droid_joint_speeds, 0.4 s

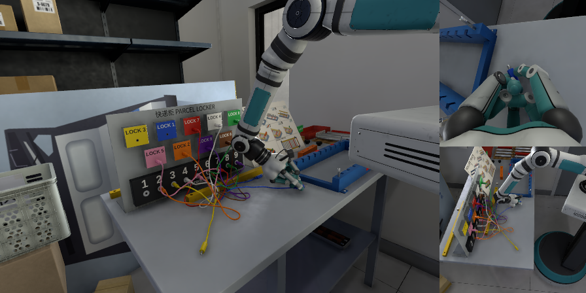R joints -25 69 81 -30 74 -20, 508 72 25, -32 -68 -66, 28 59 -76, 25, tips 0 16 122, 12 0 146, -15 -21 74, 13 -15 97, -11 -1 146. Torso joints 765. Base. Camera -130 504 386, 94 -23 -27, -26 -96 -7

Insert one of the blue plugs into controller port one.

[-0.04, -0.63, 0.54, 0.31, -0.18, 0.26, 0.80, 0.000, 0.000, 0.000, 0.000, 0.000, 0.000, 0.000, 0.000, 0.000, 0.000, 0.000, 0.000, 0.000, 0.000, 0.000, 0.000, 0.000, 0.000, 0.000]
